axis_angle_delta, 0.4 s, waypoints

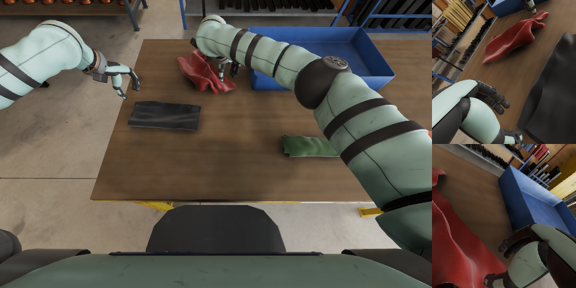R 639 -40 43, -4 7 -100, 67 -74 -8, 37, tips 13 14 105, 18 64 105, 3 64 105. L 529 279 77, -15 3 -99, -90 42 14, 36, tips 12 -14 104, 18 -63 105, 3 -63 105. Base. Head 0 55. Camera 134 2 478, 45 0 -89, 0 -100 0

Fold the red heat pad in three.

right position: 0.0 0.3 -2.6; rotation: 0.70 0.68 -0.20 4.8; gripper: 3.8; thumb: 0.0 0.0 0.0; index: 0.0 0.0 0.0; middle: 0.0 0.0 0.0
left position: 0.0 0.0 0.0; gripper: 3.6; thumb: 0.0 0.0 0.0; index: 0.0 0.0 0.0; middle: 0.0 0.0 0.0
base: 0.0 0.0 0.0
